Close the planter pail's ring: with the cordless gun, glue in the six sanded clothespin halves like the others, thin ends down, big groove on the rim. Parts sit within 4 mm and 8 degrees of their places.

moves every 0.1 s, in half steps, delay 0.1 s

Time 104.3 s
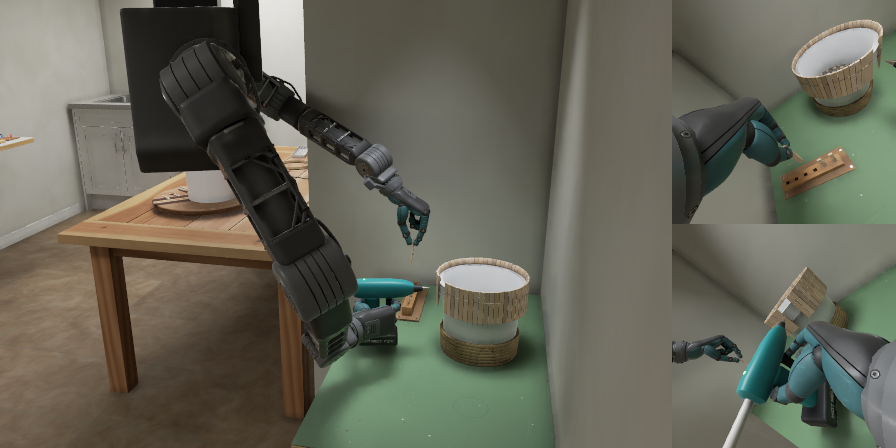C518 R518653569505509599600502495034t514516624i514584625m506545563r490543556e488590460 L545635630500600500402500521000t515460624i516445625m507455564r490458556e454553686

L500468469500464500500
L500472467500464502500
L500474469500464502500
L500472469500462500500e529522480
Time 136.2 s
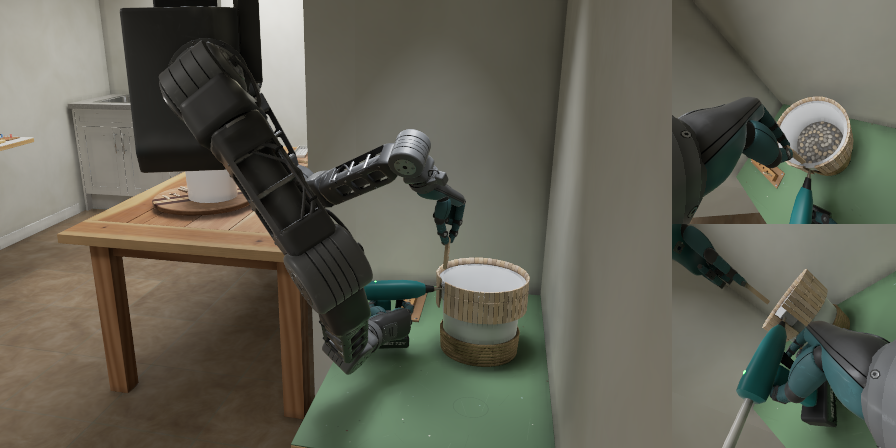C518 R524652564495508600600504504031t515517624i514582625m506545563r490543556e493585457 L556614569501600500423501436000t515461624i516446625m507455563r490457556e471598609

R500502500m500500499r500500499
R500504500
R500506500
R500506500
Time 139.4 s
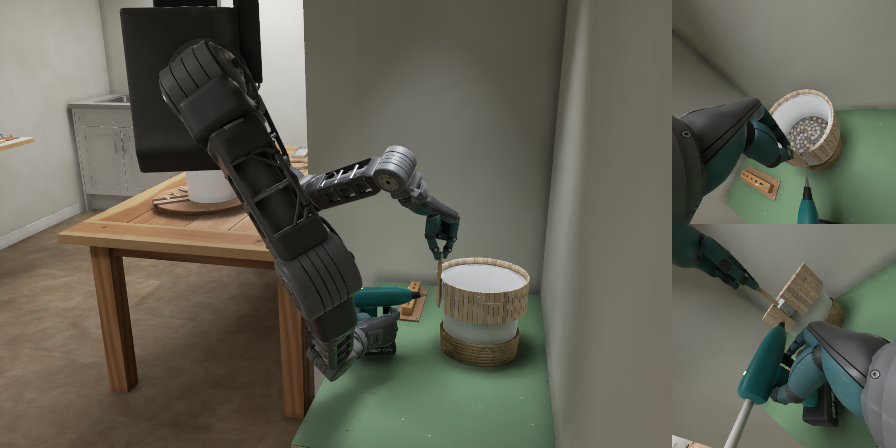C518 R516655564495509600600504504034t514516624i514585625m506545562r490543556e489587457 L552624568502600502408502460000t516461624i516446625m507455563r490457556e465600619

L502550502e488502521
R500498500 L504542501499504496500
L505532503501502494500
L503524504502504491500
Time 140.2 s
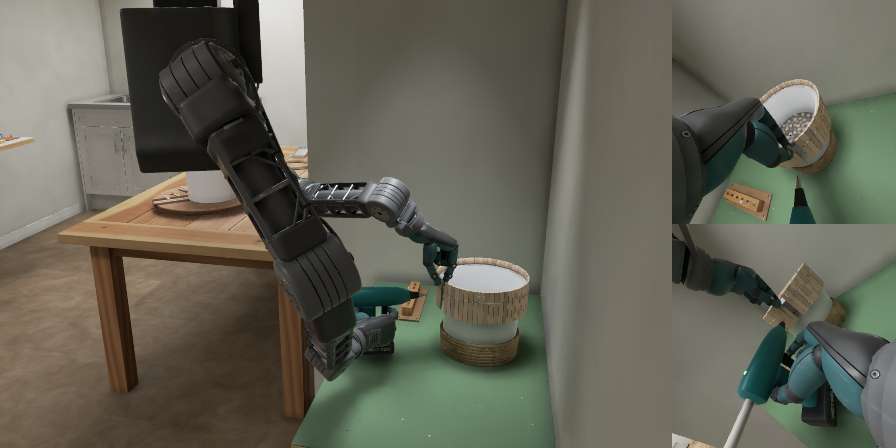C518 R516655564495509600600504504034t514516624i514585625m506545562r490543556e489587456 L553638569508600503404509474000t516461624i516446625m507455563r490457556e460601626

L498500502502504498500
L499500504502502498500
L499500504501502496500
L498500502501500494500
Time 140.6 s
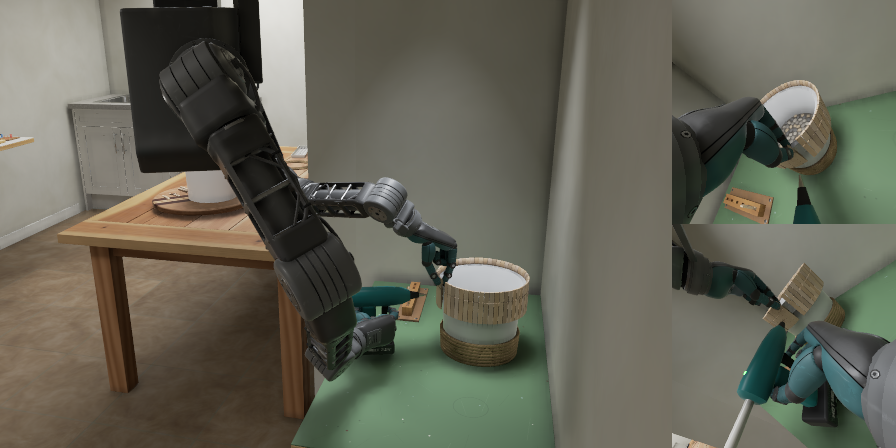C518 R516655563495509600600504504034t514516624i514585625m506545562r490543556e489587456 L553638570510599504403510477000t516461624i516446625m507455563r490457556e460601627

L498502502503500485500
L496502503505498475500
L494504501506498468500
L496504501506500468500t500488496
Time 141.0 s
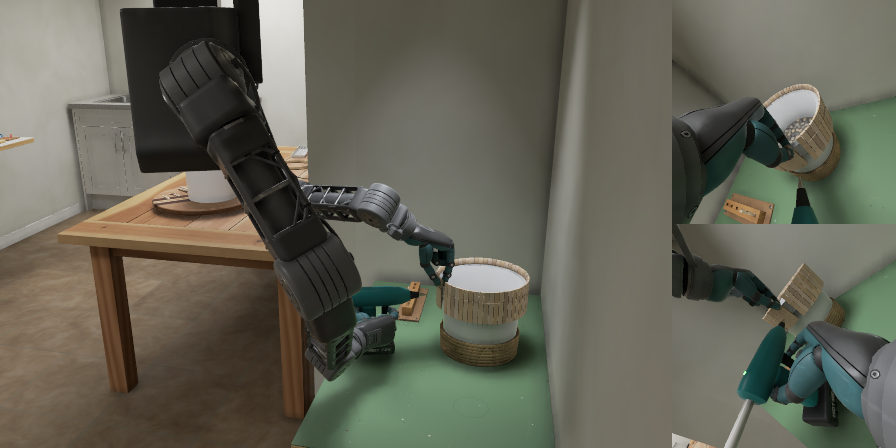C518 R516655563495509600600504504034t514516624i514585625m506545562r490543556e489587456 L553638570520598505405521478000t516462624i516446625m507455563r490457556e457601629

L500504502505500473500
L507504503504498481500e495498507
Rt504510499 L507502503502498489500
L507500505
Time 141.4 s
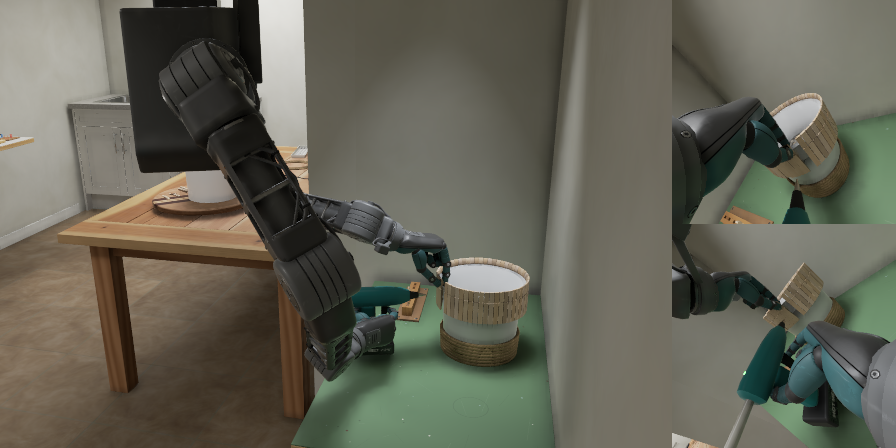C518 R515655563495509600600504504034t514516624i514585625m506545562r490543556e489587456 L553638570538592509411539479000t516462624i516445625m507455563r490457556e453602630

L507500505502500498500
hold
hold
hold
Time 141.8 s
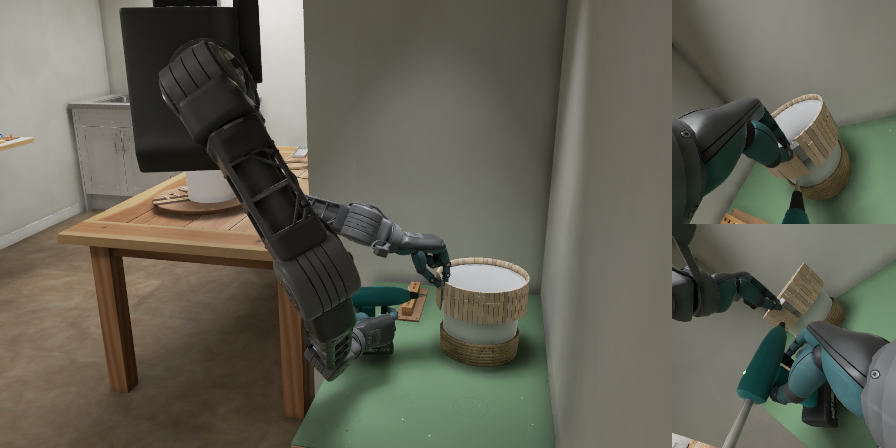C518 R515655563495509600600504504034t514516624i514584625m506545562r490543556e489587457 L553638570540591509411541479000t515462624i516446625m507455563r490457556e453602631

hold
hold
hold
R504498501
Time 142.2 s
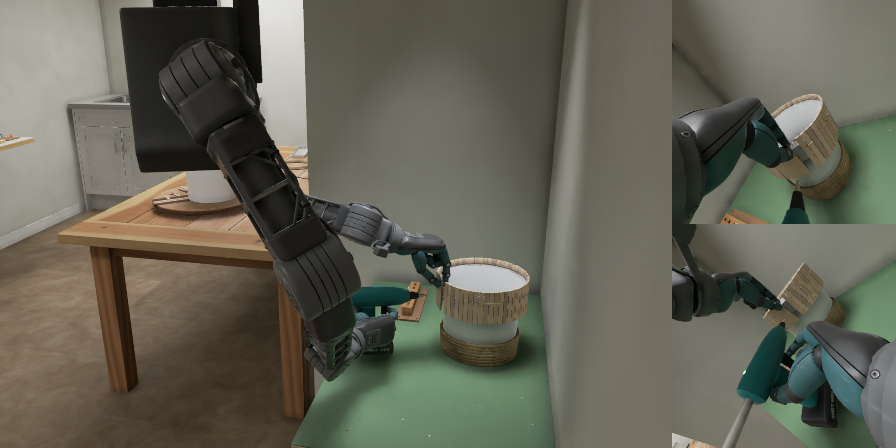C518 R515655563495509600600504504034t514516624i514584625m506545562r490543556e489587457 L553638570540591509411541479000t515462624i516446625m507455563r490457556e453602631

hold
hold
hold
hold
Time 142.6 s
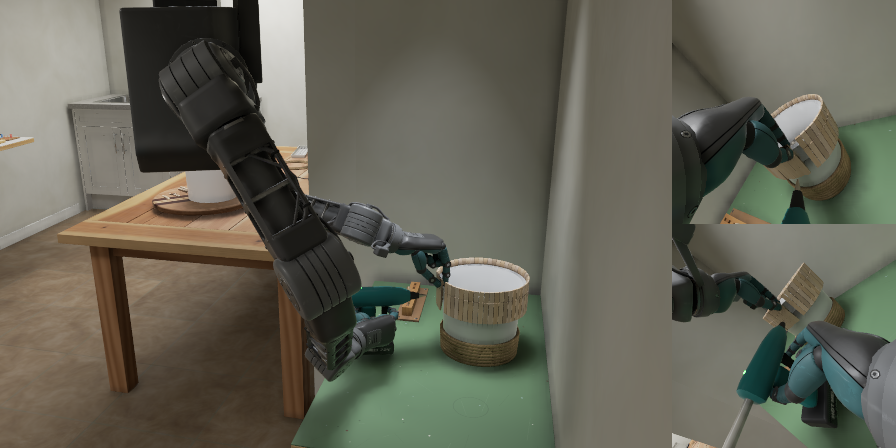C518 R516655564495509600600504504034t514516624i514584625m506545562r490543556e489587457 L553638570540591509411541479000t515462624i516446625m507455563r490457556e453602631

hold
hold
R502498502
hold
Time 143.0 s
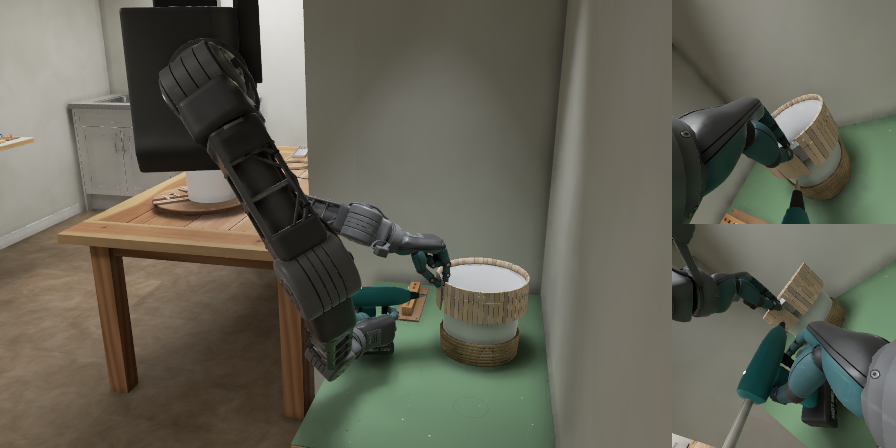C518 R516655564495509600600504504034t514516624i514584625m506545562r490543556e489587457 L553638570540591509411541479000t515462624i516446625m507455563r490457556e453602631

hold
hold
hold
hold
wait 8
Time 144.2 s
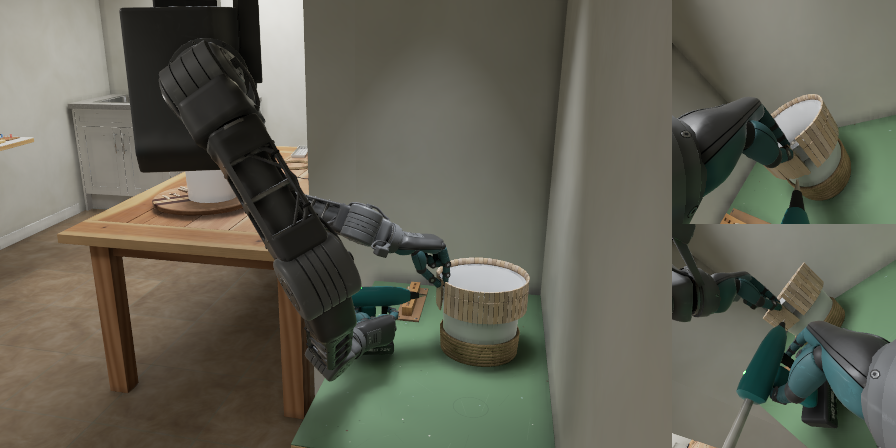C518 R516655564495509600600504504034t514516624i514584625m506545562r490543556e489587457 L553638570540591509411541479000t516462624i516446625m507455563r490457556e453602631

hold
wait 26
Rt502511499
hold
L503498504
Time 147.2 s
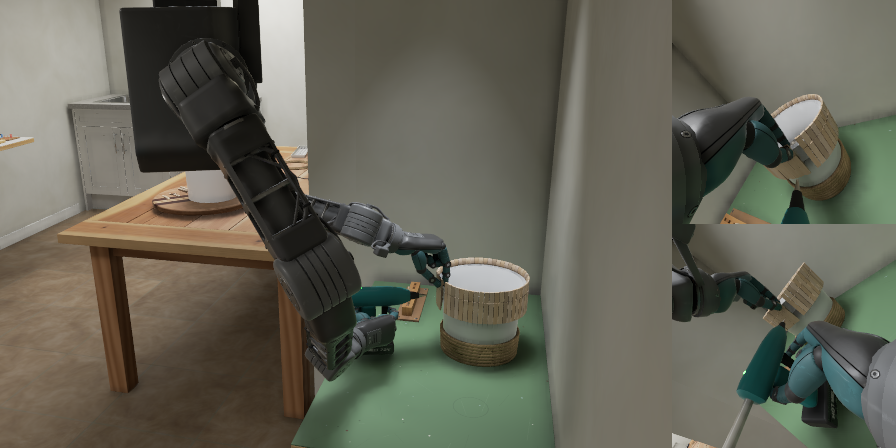C518 R516655564495509600600504504034t514516624i514584625m506545562r490543556e489587457 L553638570540591509411541479000t516462624i516446625m507455563r490457556e453602631

L500498502
L498498500
L496498501500498500500
hold
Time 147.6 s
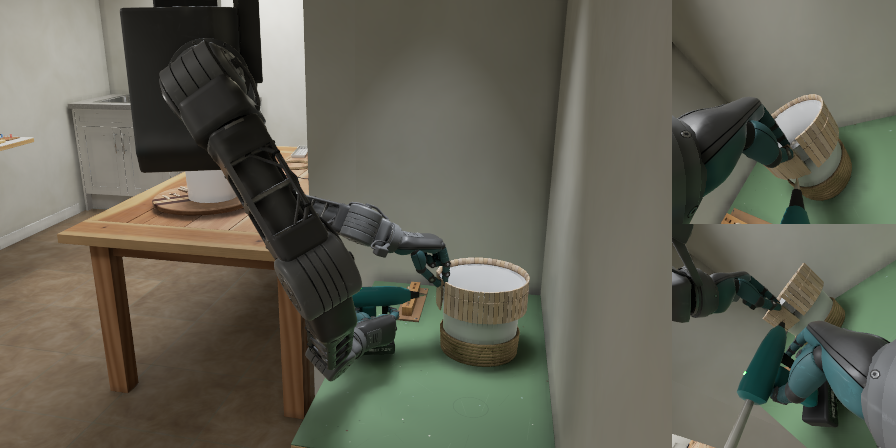C518 R516655564495509600600504504034t514516624i514584625m506545562r490543556e489587457 L553638570540591510411541479000t516462624i516445625m507455563r490457556e453602631

hold
hold
hold
hold
